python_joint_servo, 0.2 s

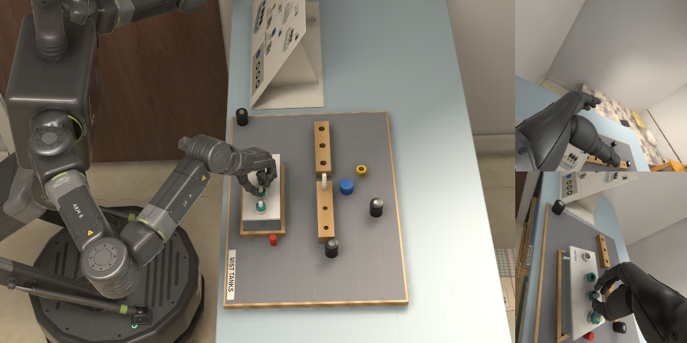R joints 93 66 -75 120 78 -63 3, 486 -226 117, 18 -15 -97, 65 76 1, 16, tips 15 31 124, 24 63 125, 7 62 125, -10 40 63, -22 39 56. L joints 75 35 -5 97 73 -82 77, 573 214 415, 20 -95 -24, -97 -22 5, 96, tips 15 12 123, 21 -106 124, 4 -106 125, -13 -107 122, -28 -104 102. Torso joints 194. Base. Camera 558 -1422 1637, -4 63 -77, 100 -2 -7
right.servo_j([1.630, 1.159, -1.314, 2.103, 1.362, -1.103, 0.045])
right.gripper.move(0.016)
right.move_thumb(0.015, 0.031, 0.124)
right.move_index(0.024, 0.063, 0.125)
right.move_middle(0.007, 0.062, 0.125)
right.move_ring(-0.010, 0.040, 0.063)
right.move_little(-0.022, 0.039, 0.056)
left.servo_j([1.312, 0.609, -0.085, 1.687, 1.270, -1.435, 1.343])
left.gripper.move(0.096)
left.move_thumb(0.015, 0.012, 0.123)
left.move_index(0.021, -0.106, 0.124)
left.move_middle(0.004, -0.106, 0.125)
left.move_ring(-0.013, -0.107, 0.122)
left.move_little(-0.028, -0.104, 0.102)
torso.move(0.194)
base.move(0.000, 0.000, 0.000)

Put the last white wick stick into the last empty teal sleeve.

right.gripper.move(0.017)
right.move_middle(0.007, 0.063, 0.125)
right.move_ring(-0.010, 0.040, 0.065)
right.move_little(-0.021, 0.039, 0.059)
